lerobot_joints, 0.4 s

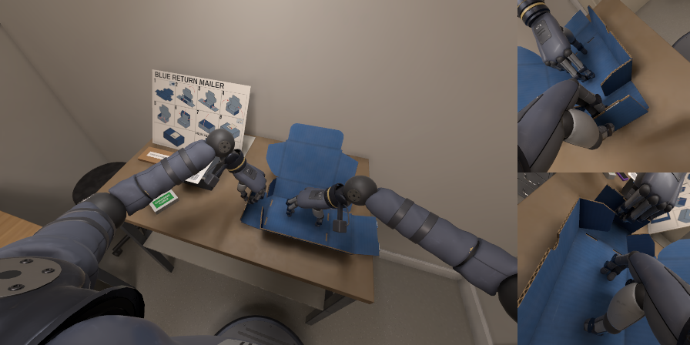R joints 55 31 -76 94 75 -52 -27, 483 -16 16, 1 0 -100, 17 99 0, 74, tips 15 0 124, 24 91 125, 6 87 124, -10 41 65, -21 40 58. L joints 38 40 -44 100 75 -82 -48, 473 164 54, 1 14 -99, -2 99 14, 0, tips 15 -36 123, 22 -49 123, 5 -49 123, -10 -41 62, -21 -39 56. Torso joints 725. Base. Head 17 49. Camera 120 24 615, 63 19 -75, 30 -96 0
{"right_j1.pos": 54.6, "right_j2.pos": 31.4, "right_j3.pos": -76.3, "right_j4.pos": 93.7, "right_j5.pos": 75.2, "right_j6.pos": -51.6, "right_j7.pos": -26.5, "right_grip.pos": 77, "right_thumb_x.pos": 15.4, "right_thumb_y.pos": 0.3, "right_thumb_z.pos": 124.2, "right_index_x.pos": 23.9, "right_index_y.pos": 91.2, "right_index_z.pos": 124.9, "right_middle_x.pos": 6.5, "right_middle_y.pos": 87.0, "right_middle_z.pos": 124.3, "right_ring_x.pos": -10.1, "right_ring_y.pos": 40.6, "right_ring_z.pos": 64.8, "right_little_x.pos": -21.1, "right_little_y.pos": 39.6, "right_little_z.pos": 58.5, "left_j1.pos": 38.3, "left_j2.pos": 39.6, "left_j3.pos": -43.7, "left_j4.pos": 99.9, "left_j5.pos": 75.1, "left_j6.pos": -82.1, "left_j7.pos": -47.9, "left_grip.pos": 0, "left_thumb_x.pos": 15.5, "left_thumb_y.pos": -36.0, "left_thumb_z.pos": 123.3, "left_index_x.pos": 22.1, "left_index_y.pos": -48.8, "left_index_z.pos": 123.2, "left_middle_x.pos": 5.3, "left_middle_y.pos": -49.1, "left_middle_z.pos": 122.5, "left_ring_x.pos": -9.5, "left_ring_y.pos": -40.8, "left_ring_z.pos": 61.7, "left_little_x.pos": -20.7, "left_little_y.pos": -39.5, "left_little_z.pos": 55.7, "t1.pos": 725.4, "forward.pos": 0.0, "left.pos": 0.0, "turn_left.pos": 0.0, "pan.pos": 17.2, "tilt.pos": 48.8}

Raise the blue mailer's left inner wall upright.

{"right_j1.pos": 53.2, "right_j2.pos": 31.3, "right_j3.pos": -76.7, "right_j4.pos": 91.8, "right_j5.pos": 76.0, "right_j6.pos": -50.6, "right_j7.pos": -28.9, "right_grip.pos": 74, "right_thumb_x.pos": 15.4, "right_thumb_y.pos": 3.7, "right_thumb_z.pos": 124.8, "right_index_x.pos": 23.9, "right_index_y.pos": 89.6, "right_index_z.pos": 125.1, "right_middle_x.pos": 6.4, "right_middle_y.pos": 90.4, "right_middle_z.pos": 125.5, "right_ring_x.pos": -10.2, "right_ring_y.pos": 40.6, "right_ring_z.pos": 64.0, "right_little_x.pos": -20.7, "right_little_y.pos": 39.6, "right_little_z.pos": 58.6, "left_j1.pos": 38.9, "left_j2.pos": 38.8, "left_j3.pos": -44.1, "left_j4.pos": 98.8, "left_j5.pos": 75.1, "left_j6.pos": -82.3, "left_j7.pos": -48.0, "left_grip.pos": 0, "left_thumb_x.pos": 18.4, "left_thumb_y.pos": -60.6, "left_thumb_z.pos": 112.3, "left_index_x.pos": 20.6, "left_index_y.pos": -41.0, "left_index_z.pos": 118.8, "left_middle_x.pos": 5.0, "left_middle_y.pos": -42.1, "left_middle_z.pos": 118.2, "left_ring_x.pos": -9.7, "left_ring_y.pos": -41.8, "left_ring_z.pos": 57.2, "left_little_x.pos": -20.7, "left_little_y.pos": -40.0, "left_little_z.pos": 52.8, "t1.pos": 724.3, "forward.pos": 0.0, "left.pos": 0.0, "turn_left.pos": 0.0, "pan.pos": 17.2, "tilt.pos": 48.8}
